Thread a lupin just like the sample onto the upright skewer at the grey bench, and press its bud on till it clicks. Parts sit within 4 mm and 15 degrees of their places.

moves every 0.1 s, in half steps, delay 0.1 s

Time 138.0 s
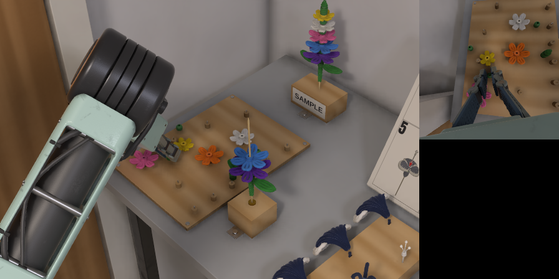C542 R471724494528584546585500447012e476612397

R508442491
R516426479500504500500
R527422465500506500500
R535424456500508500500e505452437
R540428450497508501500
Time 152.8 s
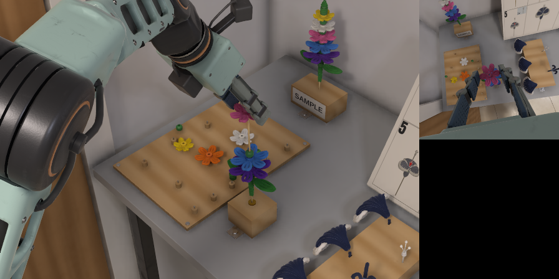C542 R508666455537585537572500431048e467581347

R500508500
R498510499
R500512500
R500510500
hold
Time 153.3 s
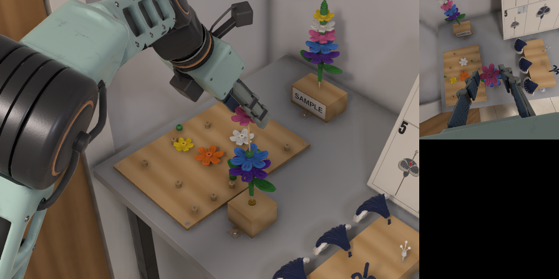C542 R509669456537585537572499431048e468581347

hold
hold
R500516500
R500532500
R503546499
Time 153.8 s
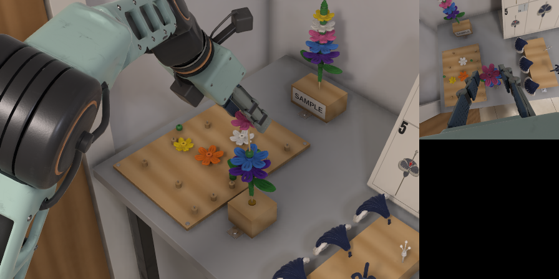C542 R508672456537585537572499431048e468581348

R502550501
R500546500
R500536500
R501524498
R501516498
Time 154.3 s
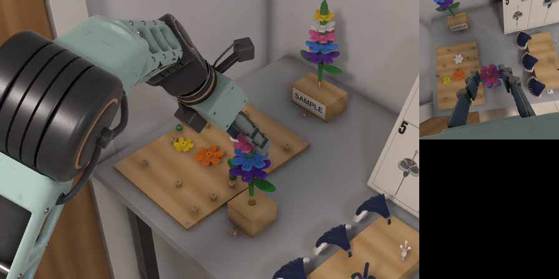C542 R509683456537585537572499431048e471583352

hold
hold
R500500500
hold
R500500500499498502521
hold
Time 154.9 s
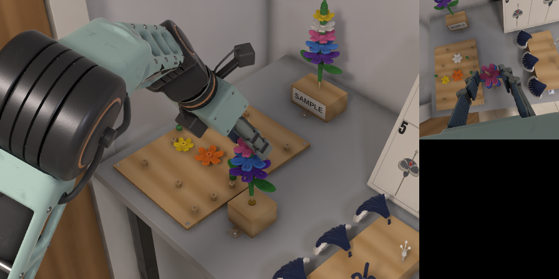C542 R509684456537585537572499431048e472584352

R500500500500500500500
hold
hold
hold
hold
R498498499
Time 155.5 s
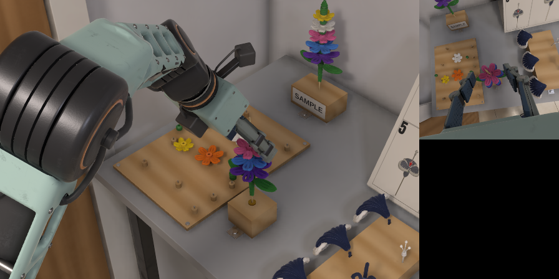C542 R509685456536585537572500431069e472584352

R496496495
R484488485500498500500
R466476478500496500500
R443468489501496498500
R427470513501494498500
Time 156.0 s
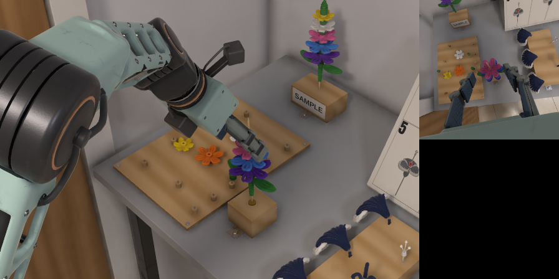C542 R504681452536585538574500432069e467581349

R430496545500490500500
R442526567500490500500e535524553
R452544581502490501500
R458550583503488499500
R463552583503488499500
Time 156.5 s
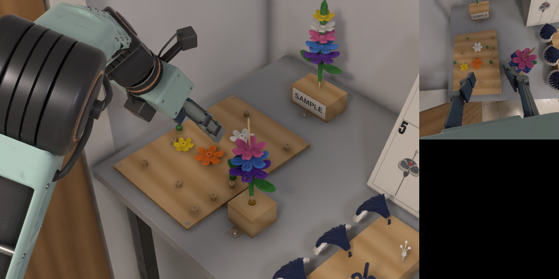C542 R487684468533584542579500439069e468583358

R468554582503488499500
R470554583503488499500
R472554584503488499500
R475552586504488498500
R479550587506488499500
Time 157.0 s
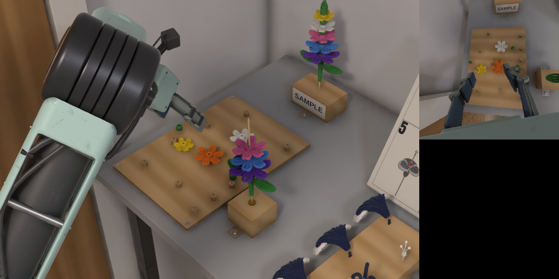C542 R478699491529584546585500448069e475597381

R483548589504490500500
R488548588503492499500
R492542576503492499500
R494534558503494499500
R499526535504496498500
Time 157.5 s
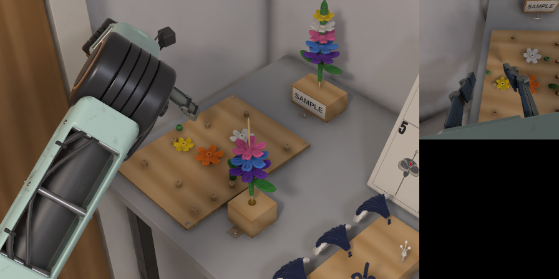C542 R474712512525583549589500455069e476615399

R501522520
R502512508
hold
hold
hold
hold
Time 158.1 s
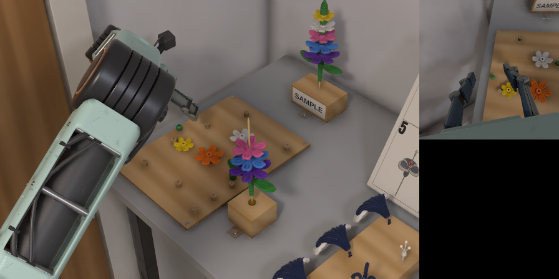C542 R474716516525582551590500456069e475620404

R502498501
hold
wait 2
R502504497500500500460
R503512495500500500460
R502522497500500500460
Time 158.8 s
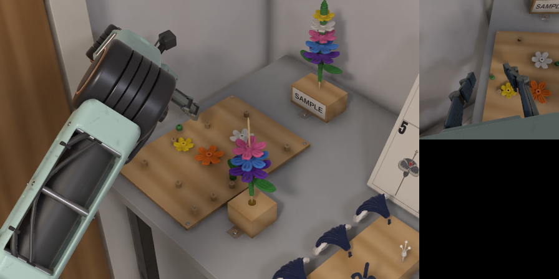C542 R474716516525582551590500456069e475620403

R500530500500500500465
R499532502
R500528500
R500518500
R500510500e509510501
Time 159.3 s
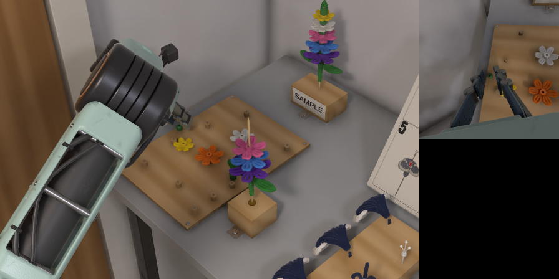C542 R474723516525582551590500456025e475623405

Re508508498
R500502500
hold
R500500500
R501500498499500502474
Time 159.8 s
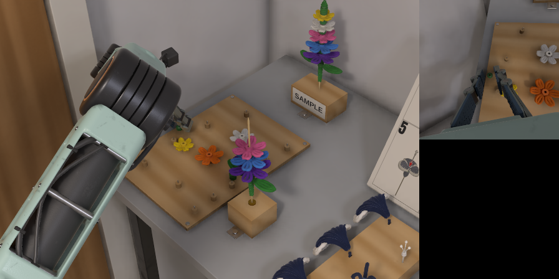C542 R474725516525582551590500456025e476625405

hold
R500500500
hold
R500498500
R500488500
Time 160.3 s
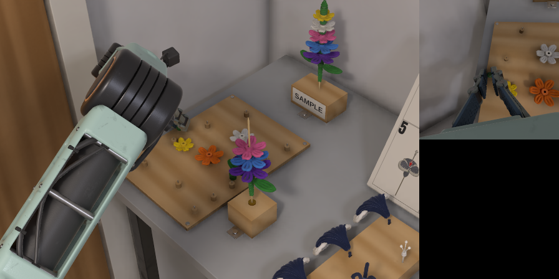C542 R474725516525583551590500456012e476625405

R501472498
R505450492500502500500
R511434479500504500500
R519428460500506500500
R527428444500508500500
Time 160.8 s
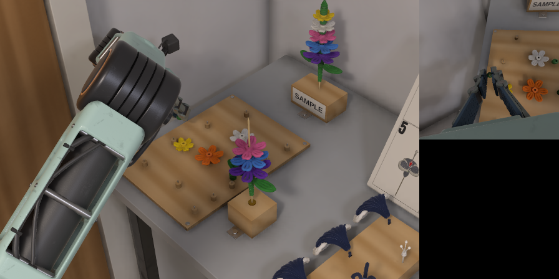C542 R475715514525582551589500455012e477618401

R531434434498510499500
R532438428498510499500
R532440425497512501500
R532442425497512501500
R530442424497512501500
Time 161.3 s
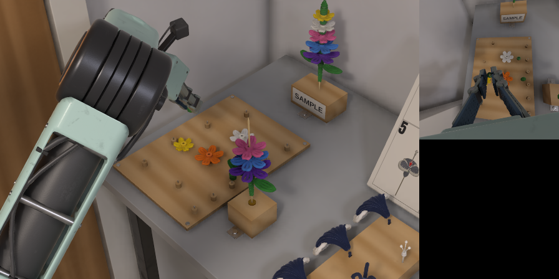C542 R483696496530582549585500447012e477601384

R528442423497512501500
R529440426498512499500
R528440428498512499500
R529440426499512502500e471460427
R532442425499510502500
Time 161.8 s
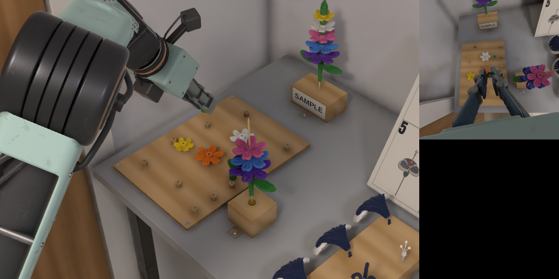C542 R491680475536582545579499439012e470586364

R537444424497510501500
R538450430497510501500
R541464441
R541480455500504500500
R536492471500504500500
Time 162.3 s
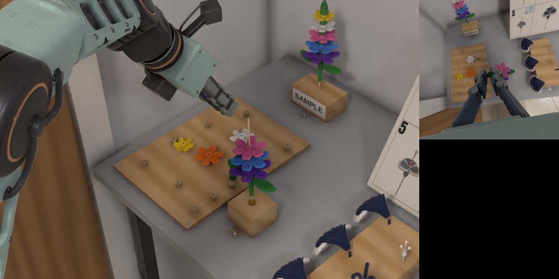C542 R501666456538583541574500432012e459578346

R524498485
R514502493498502499500
hold
hold
hold
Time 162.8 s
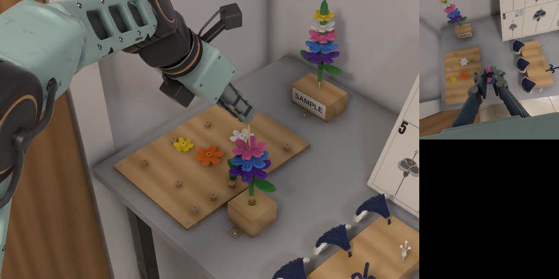C542 R506665452539583540572499431012e458577343

hold
hold
R497500501
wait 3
R502500501
R502500504
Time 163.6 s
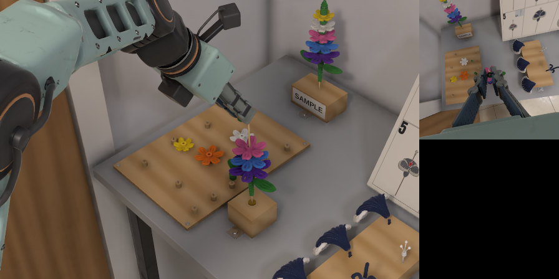C542 R506665452540583540572499431012e458577343

R506502506
R506502509
R506502509
R505500508
R505500508
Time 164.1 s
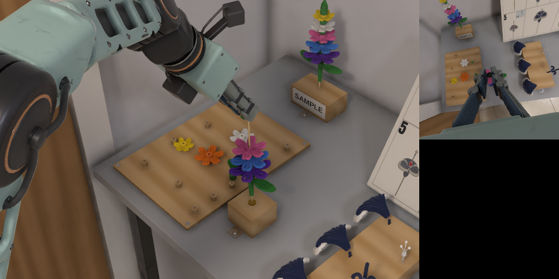C542 R507666454539583540572499431012e461578345

R505500508
R505502508
R504504505
R502506501
R500508500
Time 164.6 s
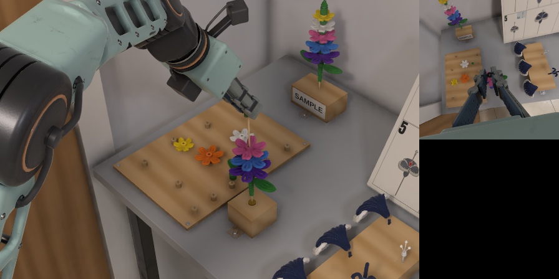C542 R509666455540583540572499431012e463579346

R500508500
R500510500
R500510500
hold
hold
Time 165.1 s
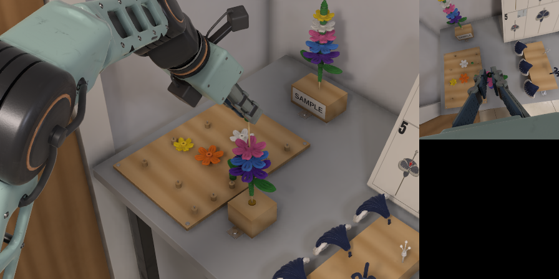C542 R509669455540583540572499431012e464580347

hold
R500512500
R500526500
R500538500
R501544498
R502540501
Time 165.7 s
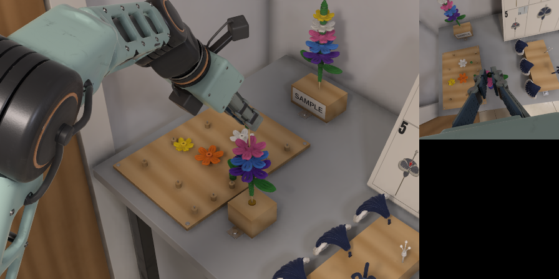C542 R509674455540583540572499431012e465580348

R502530501
R500520500
R500512500
R500506500
hold
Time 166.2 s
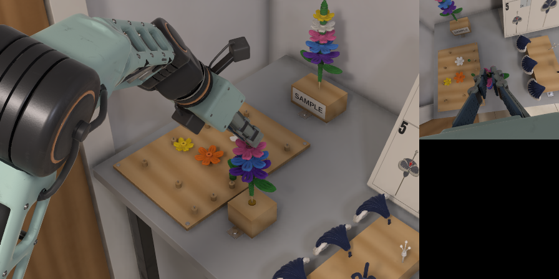C542 R509681456540583540572499431012e467582351

hold
R500500500500500500540
R500500500500500500540
R500500500500500500540
R500500500500500500540
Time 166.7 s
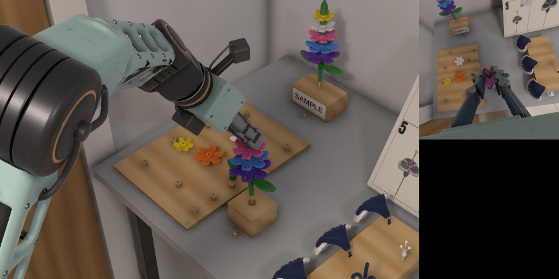C542 R509681456540583540572499431025e467582351

hold
hold
hold
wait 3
R498500499
R499498497
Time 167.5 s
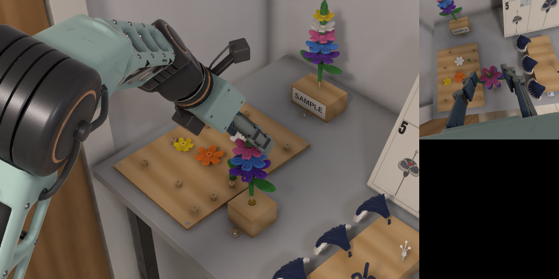C542 R509681456540583540572499431059e467582351

R498496499500498500500
R501488506500492500500
R508482517499486502500
R521492552499478502500
R528508585499470502500
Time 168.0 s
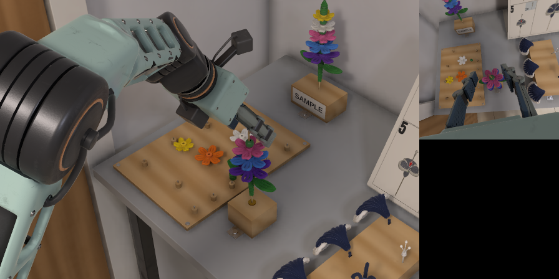C542 R510678458536583543577499437059e469582350

R518526597497464501500
R498532594497462501500
R483540589499462502500
R477548583500462500500
R474554576500462500500
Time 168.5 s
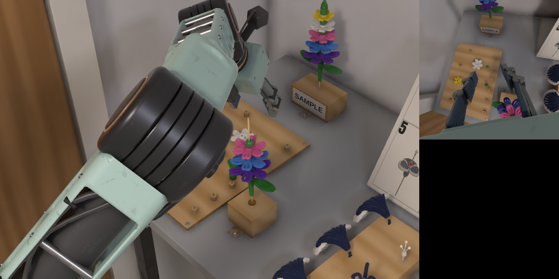C542 R511687483519585549594499466059e491601363

R472562572500462500500
R478574567499462502500
R484580561499464502500
R493576548500472500500
R499562531501480498500
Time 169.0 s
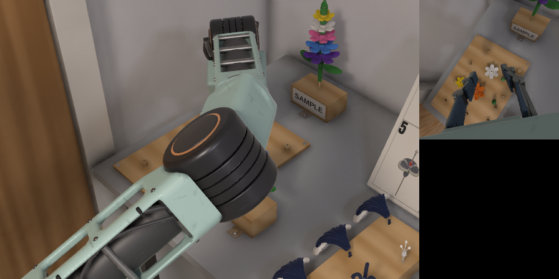C542 R506707501500587550600500500059e502625378

R502544516503488499500
R500530507502494501500
R501516503
hold
hold
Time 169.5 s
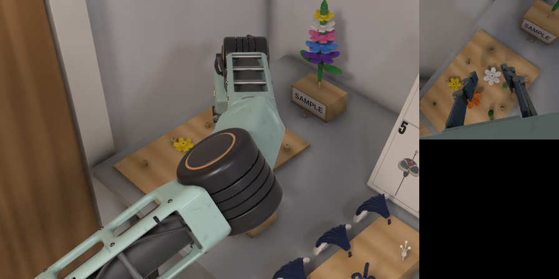C542 R506716504496586550600500508059e504636383

hold
hold
R503504499
R506510499
R503518499500498500500
R500524500
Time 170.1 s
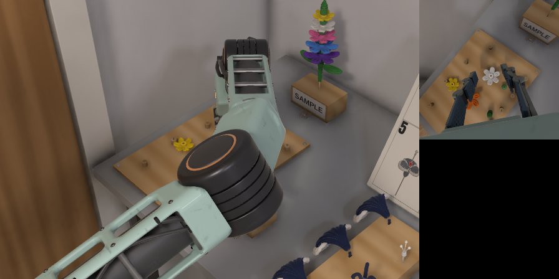C542 R507717504496586550600500508059e504637383

R500526500
R500522500
R500514500
R500510500
hold
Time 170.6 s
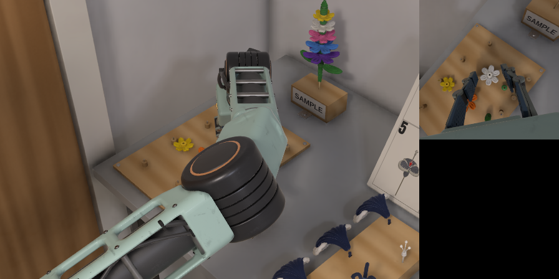C542 R507723504495586550600500509059e505640384

hold
hold
R500500500500500500482
hold
hold
hold
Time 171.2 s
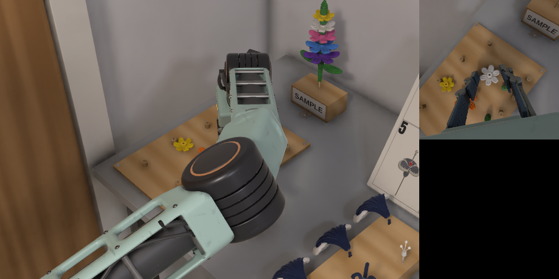C542 R507723504495586550600500509047e505640384

hold
hold
hold
hold
hold
